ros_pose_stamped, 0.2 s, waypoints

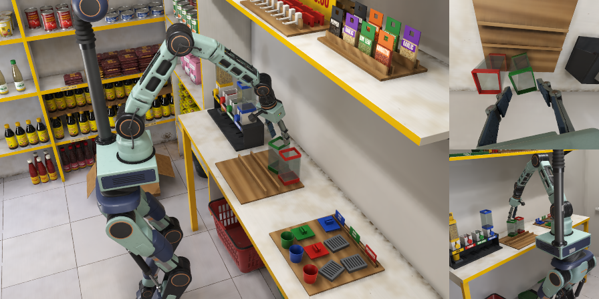R 608 -7 178, 31 14 -94, -45 89 -1, 66. Base. Camera 46 -1568 1226, 17 81 -56, 97 -23 -3
pose: {position: {x: 0.6078, y: -0.0070, z: 0.1781}, orientation: {x: -0.228, y: 0.959, z: 0.035, w: 0.168}}
gripper: {position: 0.0664}
base: {forward: 0.0000, left: 0.0000, turn_left: 0.000}

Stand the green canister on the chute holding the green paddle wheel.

pose: {position: {x: 0.6072, y: -0.0062, z: 0.1541}, orientation: {x: -0.228, y: 0.958, z: 0.037, w: 0.170}}
base: {forward: 0.0001, left: 0.0000, turn_left: 0.000}
